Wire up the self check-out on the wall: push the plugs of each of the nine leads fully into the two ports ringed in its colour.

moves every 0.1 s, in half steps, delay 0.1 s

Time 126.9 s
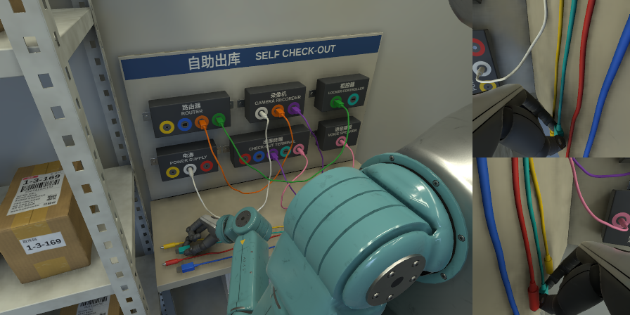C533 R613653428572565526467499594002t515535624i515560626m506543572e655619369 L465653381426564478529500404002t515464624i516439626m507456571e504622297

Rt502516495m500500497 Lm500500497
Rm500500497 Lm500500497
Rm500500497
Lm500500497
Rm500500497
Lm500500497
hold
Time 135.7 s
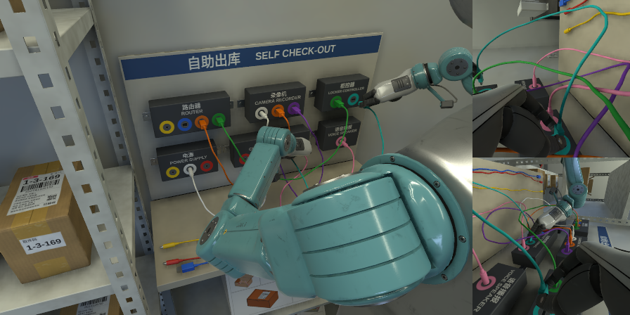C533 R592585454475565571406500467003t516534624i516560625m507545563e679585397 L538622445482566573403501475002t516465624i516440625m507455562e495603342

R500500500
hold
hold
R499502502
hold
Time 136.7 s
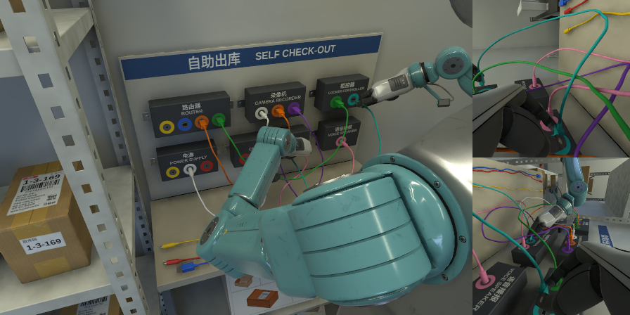C533 R590586457475566570406500467003t517534624i516560625m507545563e676585399 L538622445482566573403501475002t516465624i516440625m507455562e495603342

R496500514
R498500510
R497502507
R497502507
R499502508t500512497i502488497
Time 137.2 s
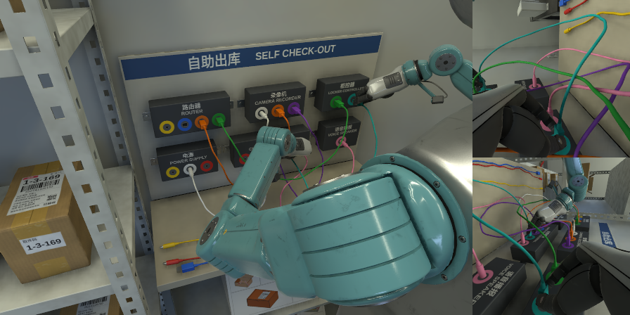C533 R590586460475567570406500467003t516534624i516560625m507545563e674585400 L538622445482566573403501475002t516465624i516440625m507455562e495603342

R499502508t499514496i502486496
R498502510t500516495i503484495
R498502510t500517493i503482493
Rt500519492i504480492
Rt499520492i503479491
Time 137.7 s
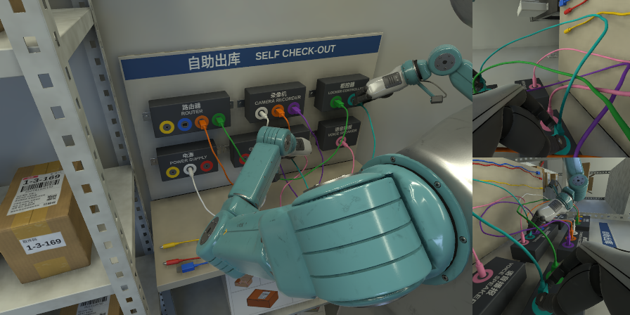C533 R590586460475567570406500466002t517535624i516560626m507545562e674585401 L538622445482566573403501475002t516465624i516440625m507455562e495603342

Ri503479492
hold
hold
hold
R498502510
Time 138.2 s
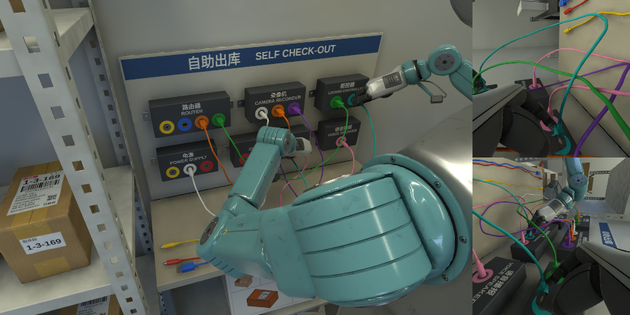C533 R589586460475567570406500466002t517535624i516560626m507545562e674585401 L538622445482566573403501475002t516465624i516440625m507455562e495603342

R499502513
R499502513
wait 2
Rt501529487i506469485m500500501 L494502508t503470486i506530485m500500501
R499504513501500498500t502536481i507463479 Lt504463480i508537479
R496504514503500493500t502537480i508462478 L494504508499500508500t504462480
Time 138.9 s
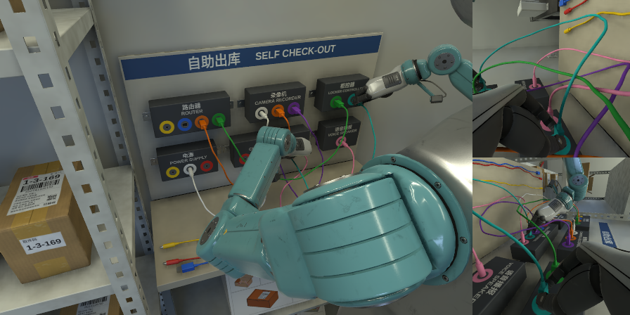C533 R589586461475567570406500466001t517536624i516560626m507545563e673585401 L538622445482566573403501475002t516464624i516440625m507455563e495603342

R496502514506502485500 L493504510496500514500
R496502514507502483500t502536481m500500499 L493502512496498516500
R496502514504502486500 L491502511496498514500i508538478
R498502514500500500500 L491504511499498502500
R499504517497500512500 L488504512504498491500
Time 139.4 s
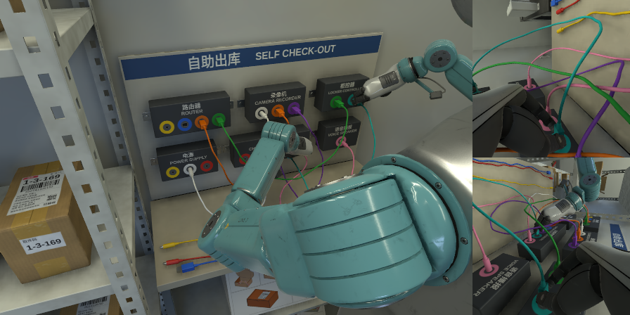C533 R589585461482567572406511466001t518536623i516560626m507545562e671583403 L538622445476566572404491475001t517464624i516440625m507455563e496602344

R501504518496502516500 L487504514506498485500
R500504520496502516500 L487506516504498484500
R499504523 L485506520
R498504525 L486504522
R496504529503502499500t503536481 L485504526501498503500
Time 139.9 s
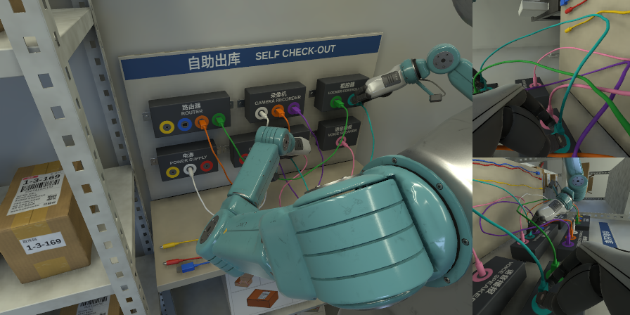C533 R589585461474567569406499466001t518536623i516560626m507545562e672585402 L537622445483566573403502475001t517464624i516440625m507455563e495603343

R496506531 L484506528
R496506531 L483506530
R496508529 L485506526
L483506521
R500506522 L483506521
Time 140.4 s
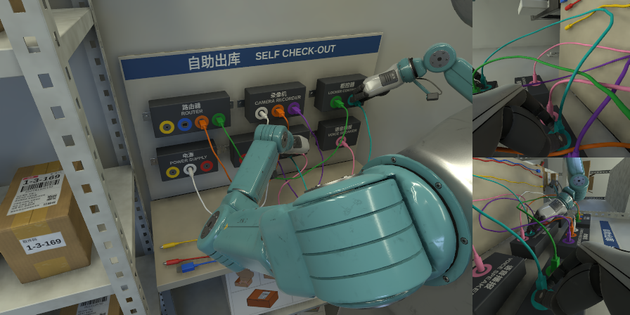C533 R589585464475567570406500466000t520537623i516560626m507545562e671585403 L537622447482566573403502475001t519463624i516440625m507455563e496602344

hold
hold
hold
hold
hold
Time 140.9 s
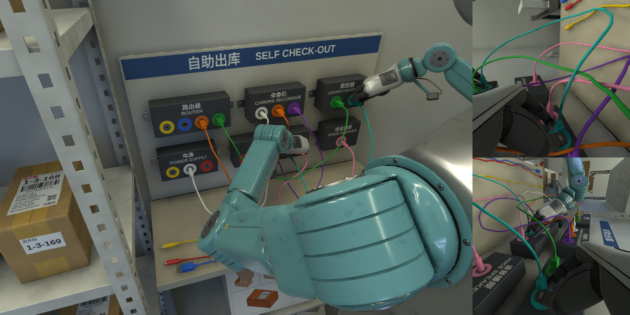C533 R589585464475567570406500466000t521537623i516560626m507545562e671585403 L537622448482566573403502475001t519463624i516440625m507455563e496601344

hold
R500504511500502500500t499519493i504478492
R498502504t499500500i500499500
R499502502t500499500i499501500
Rt500499499i499501499
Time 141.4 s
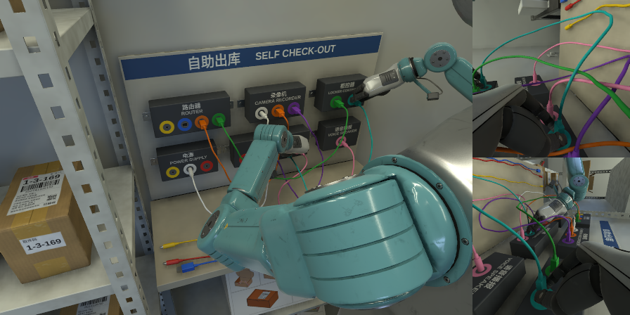C533 R589585463475567570406500466003t521535624i516562626m507545562e671585402 L537622448482566573403502475001t519463624i516440625m507455563e496601344

Rt500499499i499501499
R498504504t500498500i500502500
R500506489493502497500t498494501i500504500m500499504
R502508475484504496500t496494501
R502508470481506494500i500501500m500499508
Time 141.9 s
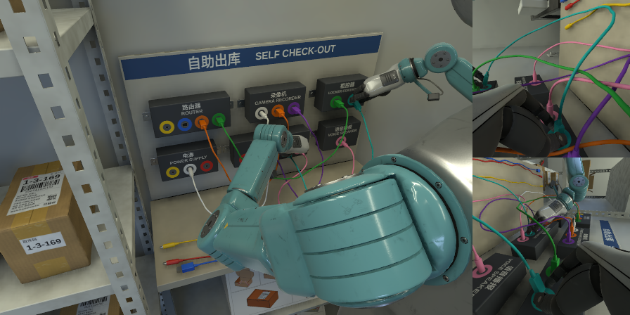C533 R589586461477569568405500468009t520531624i515566626m507544564e672584402 L537622448482566573403502475001t519463624i516440625m507455563e496601344

R503510473481506494500t497498501m500500505
R502508486t498499500
R500504496494500498500m499500502
Rt499500500m499500502
Rm500500502
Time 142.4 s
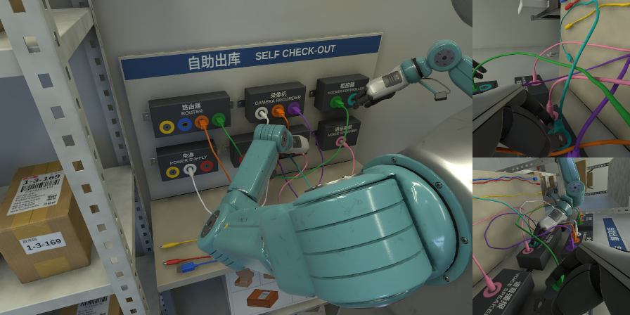C533 R590587456481577561404500470012t516528624i515566626m506543571e672583403 L537622448482566573403502475001t519463624i516440625m507455563e496601344

R498504506m500500502
Rm500500502
Rm500500502
R499502502
R505504487502490501500
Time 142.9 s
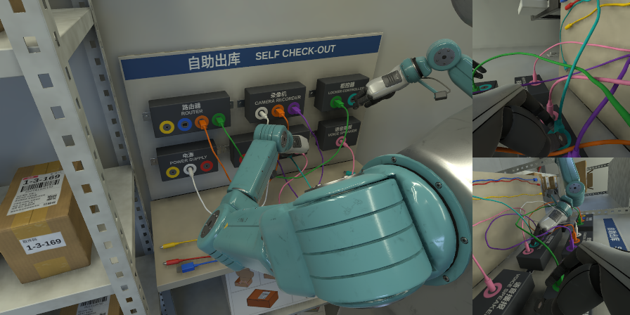C533 R590587456481577561405500470012t515528624i515566626m506543574e672583403 L537622448482566573403502475001t519463624i516440625m507455563e496601344

R512510471503478503500
R521530461501474507500e540516462
R525550461499472508500e543522451
R528574470497472507500
R527590483497472507500
